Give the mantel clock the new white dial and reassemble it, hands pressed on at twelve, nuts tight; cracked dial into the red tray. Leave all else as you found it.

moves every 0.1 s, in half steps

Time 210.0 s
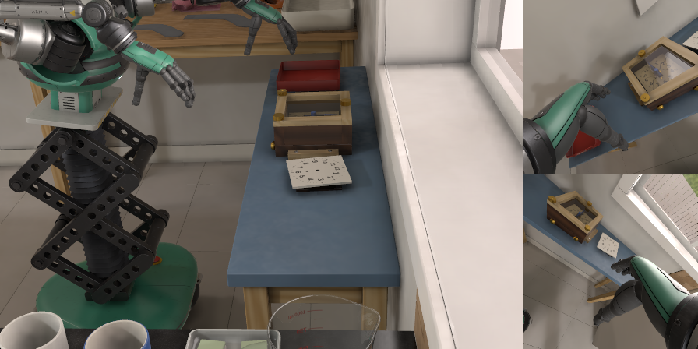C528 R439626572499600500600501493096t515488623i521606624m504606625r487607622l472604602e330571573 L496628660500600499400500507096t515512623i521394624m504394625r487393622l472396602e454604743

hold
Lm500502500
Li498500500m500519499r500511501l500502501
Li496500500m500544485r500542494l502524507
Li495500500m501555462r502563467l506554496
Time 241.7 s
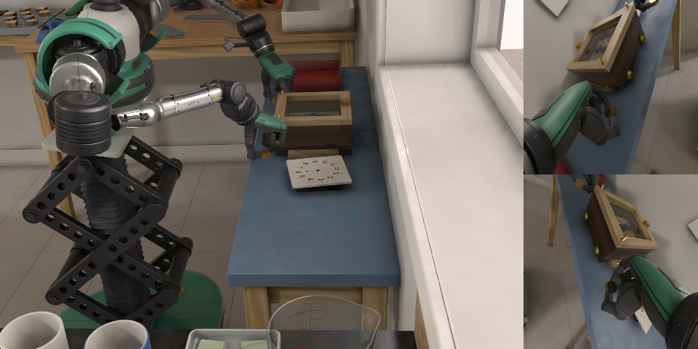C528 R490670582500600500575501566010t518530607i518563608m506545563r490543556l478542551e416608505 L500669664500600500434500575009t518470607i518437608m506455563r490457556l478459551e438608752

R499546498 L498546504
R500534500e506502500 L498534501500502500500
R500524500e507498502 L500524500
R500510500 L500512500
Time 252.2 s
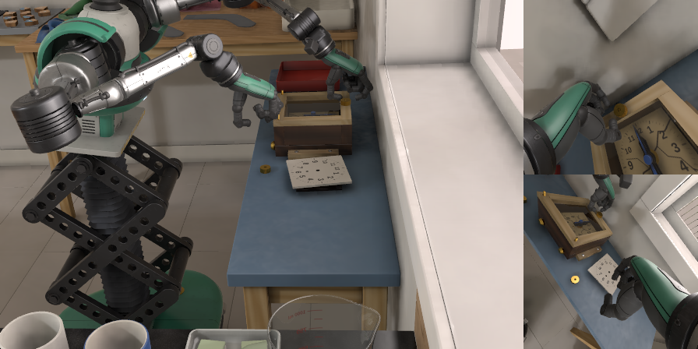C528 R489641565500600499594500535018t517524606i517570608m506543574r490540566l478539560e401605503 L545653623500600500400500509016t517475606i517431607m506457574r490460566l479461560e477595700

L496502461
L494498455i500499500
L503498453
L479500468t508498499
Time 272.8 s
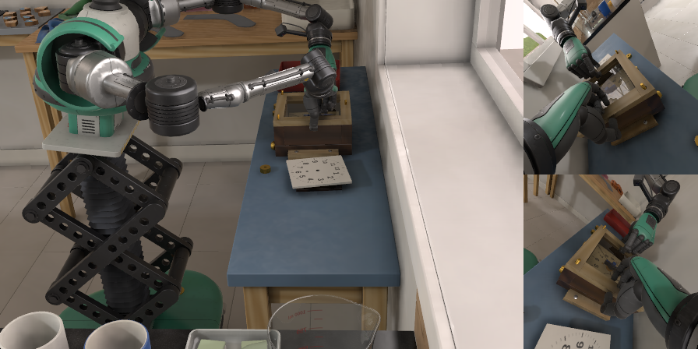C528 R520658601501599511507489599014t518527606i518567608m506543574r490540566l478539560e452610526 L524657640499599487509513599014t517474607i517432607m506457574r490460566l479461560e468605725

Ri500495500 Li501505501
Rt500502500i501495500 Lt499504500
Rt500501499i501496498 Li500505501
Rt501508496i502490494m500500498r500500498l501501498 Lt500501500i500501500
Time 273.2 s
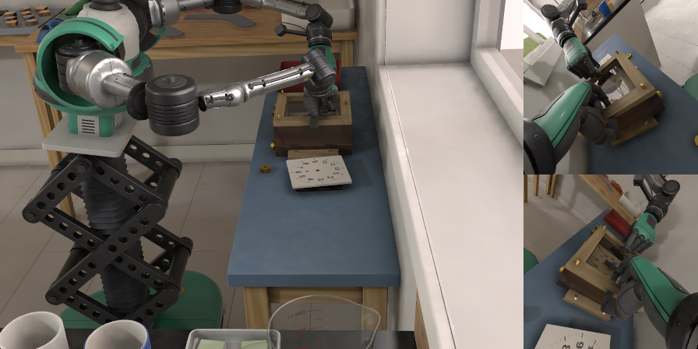C528 R520658601501599511507489599011t517528607i518564609m506543574r490540566l478539560e452610526 L524657639499599487509513599014t517476607i518436608m506457574r490460566l479461560e468605725

Rt501515493i503485490m500500497r500500497 Lt501492498i501506497m500500499r500500499l500500499
Rt501517492i503484490m500500497l501500497 Lt502484494i503512493m500500497r500500497l500500497
Rt502518492i504481490m500500497r500500497l500500497 Lt502481492i503516491l501500497
Rm500500497r500500497 Lm500500497r500500497
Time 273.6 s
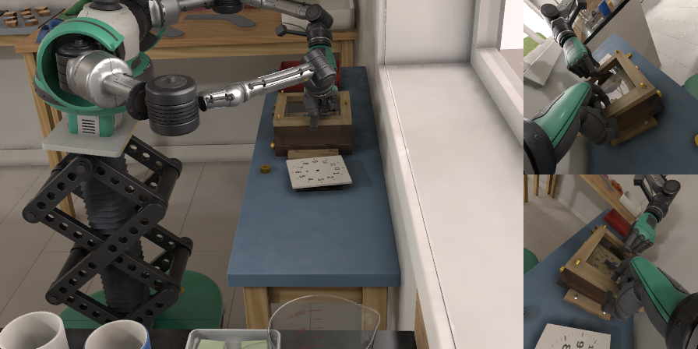C528 R520658601501599511507489599010t517529606i518563608m506544570r490540563l479539556e452610526 L524657640499599487509513599010t517472606i518437607m506457571r490460564l479461557e468605725

Rt502518491i504481489m500500497r500500497l500500498 Lt502482492i503517491m500500497r500500497l501499497
Rm500500497r500500497l501501498 Lm500500497
Lm500500497r500500497l500500498
Rm500500497r500501497l500501498 L499502498500500500500m500500497r500500497l500500498
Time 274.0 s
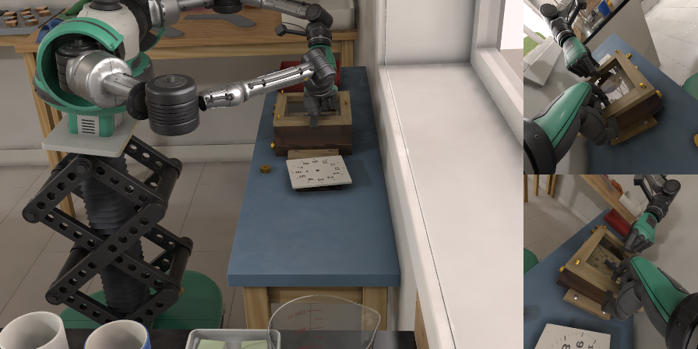C528 R520658601501599511507489599010t518529607i518563609m506544567r490540559l479540554e452610526 L524657640499599487509513599010t517472607i518437608m507457568r490460560l479460554e468605725

R498500501
R498498501 L499500498m500500497r500499498l500499498
R498490501m500501498r499501499l500501498 L499492498
R498482501 L499482498e500486500
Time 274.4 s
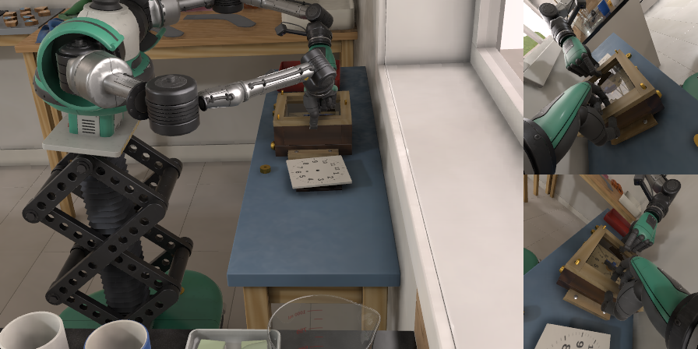C528 R520658601500599511507489599010t518529607i518563609m506544564r490541557l479541552e452610526 L524656640499599488509512599010t517472607i518437608m507457564r490459558l479459552e468605725

R498474501 L499472498m500499499r499499499l500499499
R497472500r500502499 L499472498
R498474501e499484498 L499474498
R498474501 L499474498i503518489m500499499r500499499
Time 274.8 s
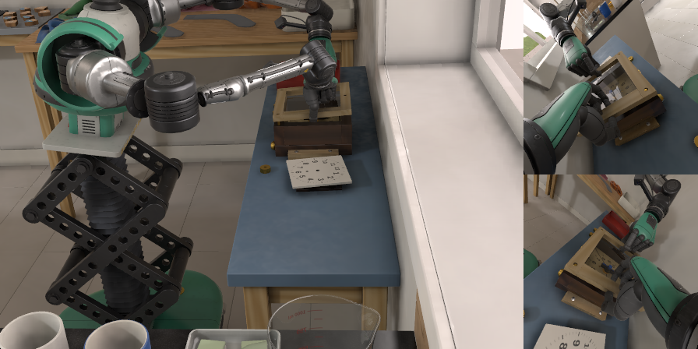C528 R520653601501599511507489599010t518529607i518563609m506545563r490543556l478542551e452608526 L524651640499599488509512599010t517472607i518437608m507456563r490458557l478459551e468602725

R498468501 L498468501
R498464501 L499464498
R500474500 L499474498
hold
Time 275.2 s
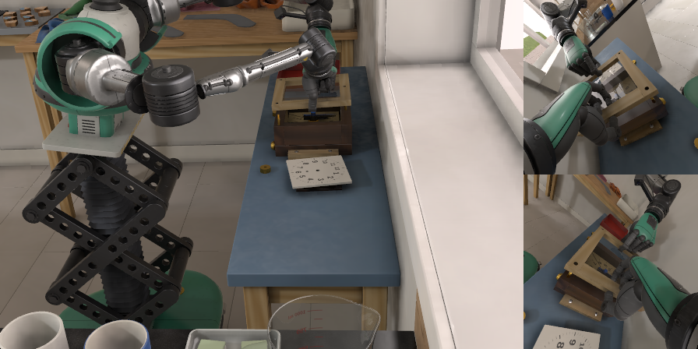C528 R520647601501599511507489599010t518529607i518563609m506545563r490543556l478542551e452605526 L524645640499599488508512599010t519472607i522437608m506455563r490458556l478458551e468600725

hold
hold
B500497500
B500489500
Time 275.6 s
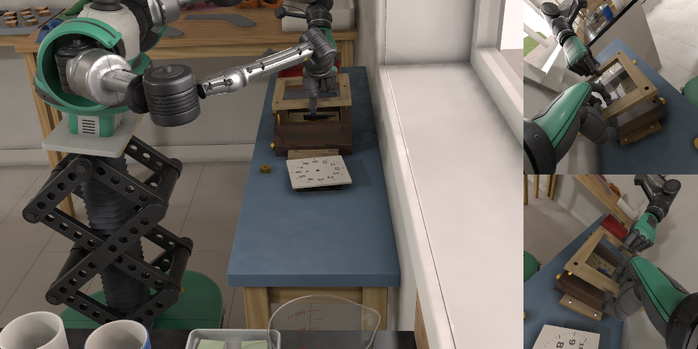C528 R520647601501599511507489599010t518529607i518563609m506545563r490543556l478542551e452605526 L524645640499599488508512599010t519472607i522437608m506455563r490458556l478458551e468600725

B500477500
B499465500
B499456500
B499449500
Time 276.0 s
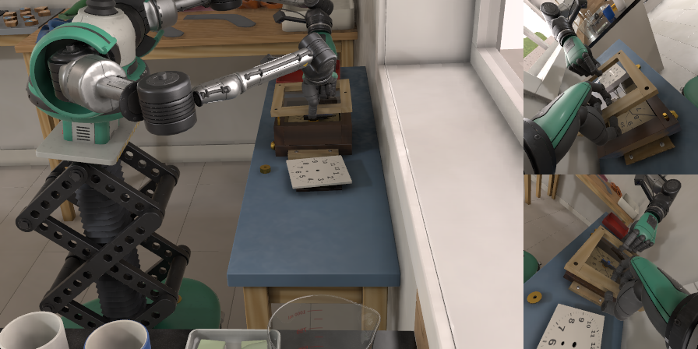C528 R519647588501599511507489599010t518529607i518563609m506545563r490543556l478542551e451605513 L523645627499599488508512599010t519472607i522437608m506455563r490458556l478458551e466600712

B499444500
B499442500
B499443500
B500446500
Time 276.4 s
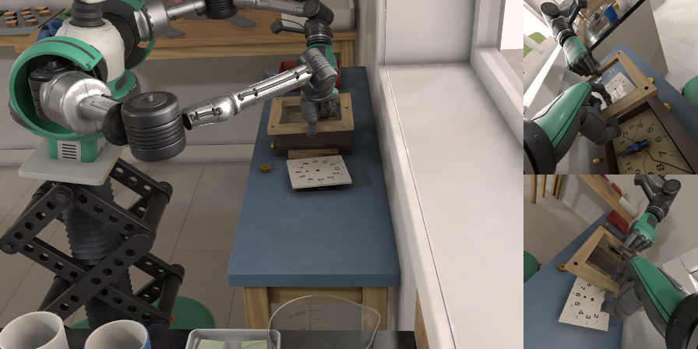C528 R517647564501599511507489599010t518529607i518563609m506545563r490543556l478542551e449605489 L521645602499599488508512599010t519472607i522437608m506455563r490458556l478458551e464600688

B500452500
B499461500
B499472500
B500483500
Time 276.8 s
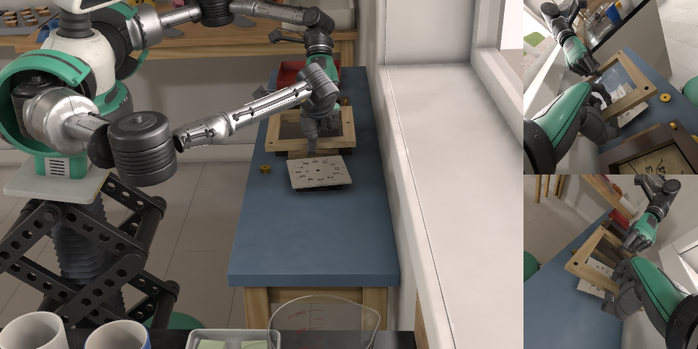C528 R516647546501599511507489599010t518529607i518563609m506545563r490543556l478542551e447605472 L519645584499599488508512599010t519472607i522437608m506455563r490458556l478458551e463600670

hold
hold
Lt501482490r500499499
hold
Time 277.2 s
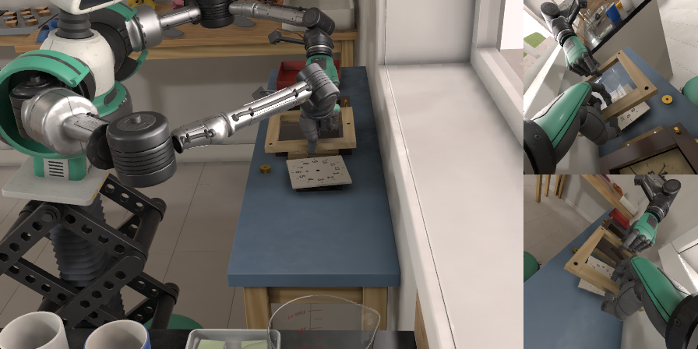C528 R516647546501599511507489599010t518529607i518563609m506545563r490543556l478542551e447605470 L520645584499599488508512599010t519472607i522437608m506455563r490458556l478458551e463600669

hold
hold
hold
hold
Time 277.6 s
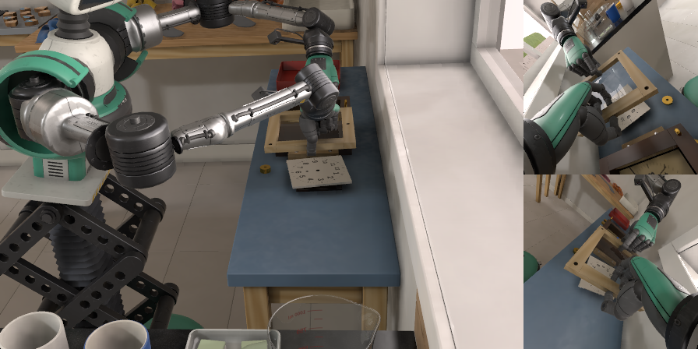C528 R516647545501599511507489599010t518529607i518563609m506545563r490543556l478542551e447605470 L519645583499599488508512599010t520472607i522437608m506455563r490457556l478458551e463600669

R497512469500500500500 L497512469500500500500
R493524433 L493524433
R493532407501500502500 L493532407500500503500
R493534401503500503500e464512470 L492534400e530508439
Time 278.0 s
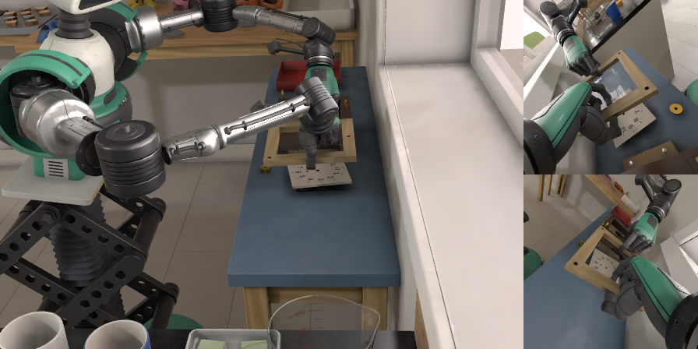C528 R515651534500599511507489599010t518529607i518563609m506545563r490543556l478542551e442608465 L518649572498599488508512599010t520472607i522437608m506455563r490457556l478458551e467602662

R492534400e467508473 L492536400e530506430
R492534403500500503500 L492536403500500500500e526512426
R492534403 L490536401498502501500e523518421
R492536400500500503500 L492538400498500501500e519520416
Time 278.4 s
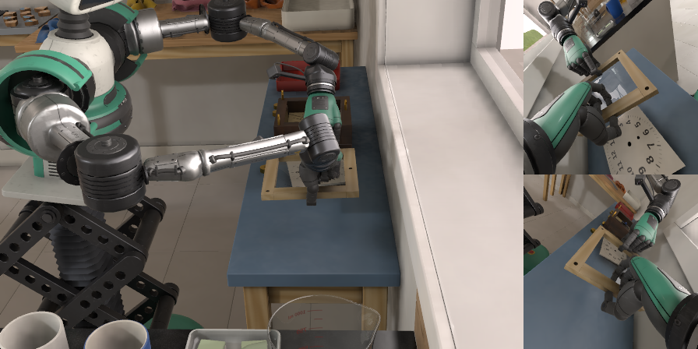C528 R513659513498599511508489599010t518529607i518563609m506545563r490543556l478542551e436610460 L517657551496599488508512599010t520472607i522437608m506455563r490457556l478458551e472604646

R492536400 L492538400498500501500e513522413
R493536404501500502500 L492538403e508524413
R495538416 L492540416500500500500
R496540433500500503500 L493544433500500500500
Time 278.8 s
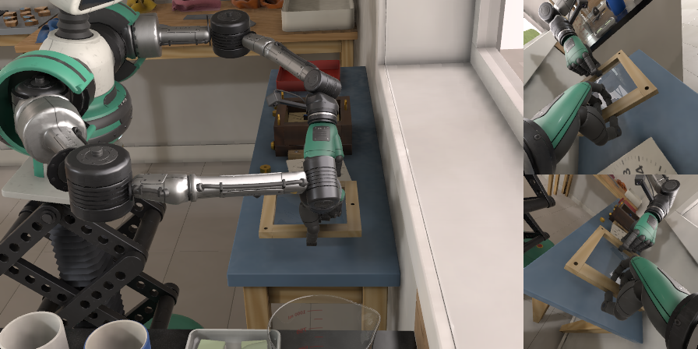C528 R511667493497599512508488599010t518529607i518563609m506545563r490543556l478542551e432613458 L515665531495599489507512599010t520471607i522437608m506455563r490457556l478458551e474609628

R496546461 L496548461
R498548486 L498550486
R499540498 L499542498
R498526501 L501528502
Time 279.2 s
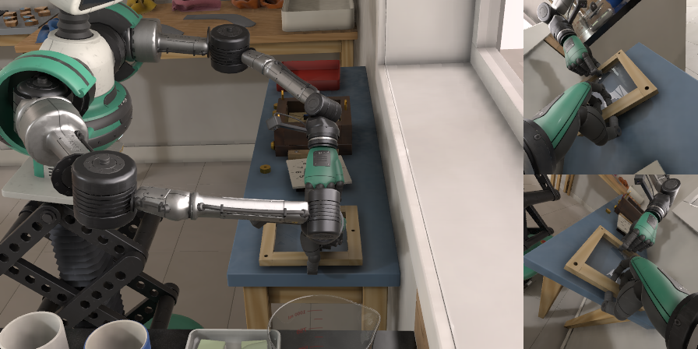C528 R511676488496599511508489599010t518529607i518563609m506545563r490543556l478542551e433616459 L515675526495599489507512599010t520471607i522437608m506455563r490457556l478458551e473615622

R500512500 L500514500
Rt503518490 Lt502482490
hold
hold
R501500502t501510496i501490495 Lt501490496i499511495
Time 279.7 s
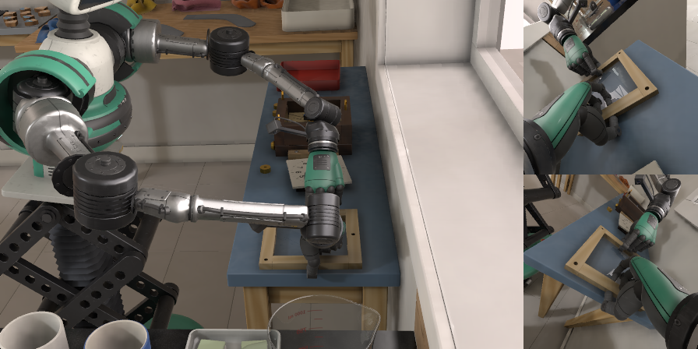C528 R511678488496599511508489599010t518529607i518563609m506545563r490543556l478542551e434617460 L515676526495599489507512599010t520471607i522437608m506455563r490457556l478458551e473616621

Rt499500500i500499500 L498502501t499500500i500501500
Rt500499500i500501500 Lt500501500i500499500
Rt500498500i500502500 Lt500502500i501498500
Rt500497500i500502500 Lt500503500i500498500
R500494500t500497500i500503500 L501498502t500504500i500498499
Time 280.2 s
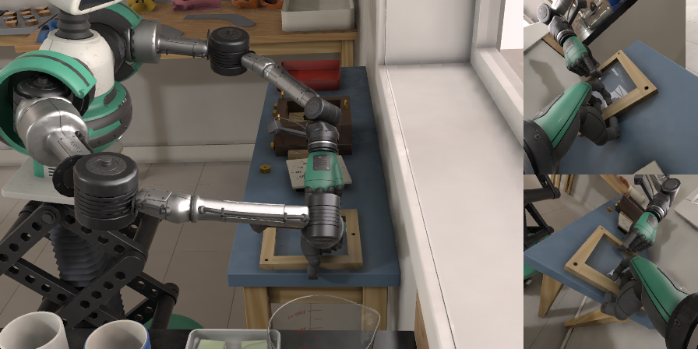C528 R511678488496599511508489599014t518526607i518566609m506545563r490543556l478542551e434617460 L514676526495599488507512599013t519473607i522434609m506455563r490457556l478458551e473616621

R500474503t499492500i499507499m500499504r500498504l500499503 L501478504t499508500i498493499m500501504r500501504l500500502e502484506
R501454510t499495500i499506499m500500506r500499503 L502456512t497508500i497494499m500502507l500501503e504470517
R501450541t499498499i499503499m500500506r500498507l501498506 L503448544t498502500i496496500m500501508r500502507l501502506e505466550
R503458576500500497500m500500506r500500504l500499504 L503458578m500500506e504472580
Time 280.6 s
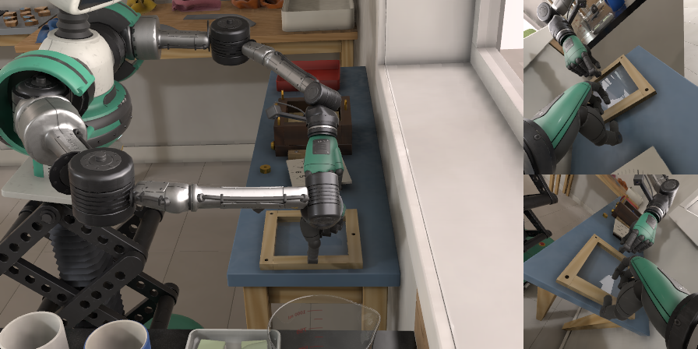C528 R511670493496599512508489599022t517521607i517572608m506544569r490541561l479540555e433614459 L515669532496599488507512599022t517480607i519428608m507457570r490459562l479460556e474611626

R507464601t500502500m500499505r500500504l500500503 L508464603499500498500i498500500m500500505r500499503l500500503e498476598
R508464613t500501500r500500502l500500502 L508466613r500500502l500500502e491480601
R508464616500500497500m500500502r500500502e524486516 L508464616i499500500r500500502l500500502e483482601
R507466617e529486520 L507466617500500500500r500501503e477484595
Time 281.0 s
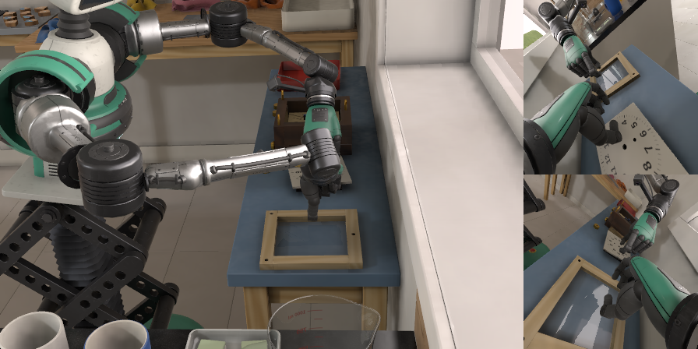C528 R513662517498599511507489599020t517522606i517571608m506543574r490541564l478540558e436612461 L517661555497599488507513599021t517478607i517428608m506457574r490459565l478460559e472606648

R505466615500500497500r500499501l501500501e535486526 L507464617500500497500r500501501e471486590
R505468615r500499501e538490530 L507466617r500501501e467488582
R508464616500500497500e542488538 L508466616e465488574
R508470616l500499501e544488544 L508470616500502500500e463492568
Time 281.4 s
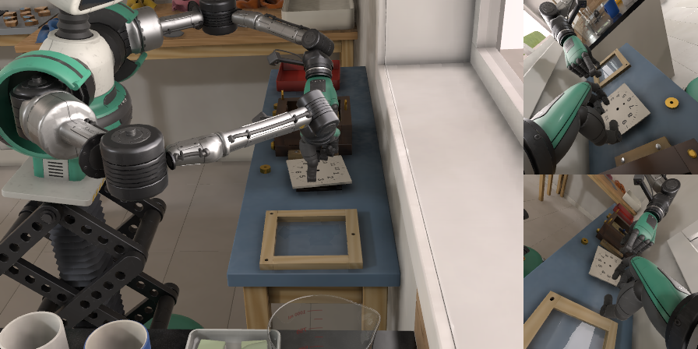C528 R515656541500599510507490599020t516522606i517571608m506544574r490540565l479540559e444609467 L519654580499599487507513599020t517478607i517428608m506457574r490460566l479460559e465604665

R508474616r500500501e547486550 L508472616
R508484613502500499500e545490554 L508484616
R507492611e544494559 L508492613
R509496610e540496563 L509496610
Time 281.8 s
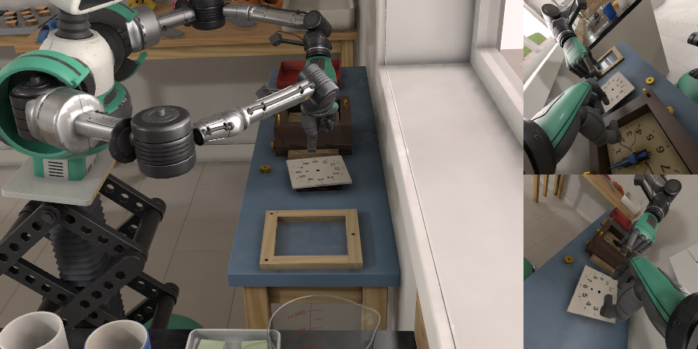C528 R517653565500599511507489599020t516522606i517571608m506544574r490540566l479539560e454607479 L521651604499599487508513599020t517478607i517428608m506457574r490460566l479460559e457603677

R509500610e541496570 L509500610
R507500611e537496576 L507500611
R507502611e534498581 L507502611
R509500607e528498583 L509500607
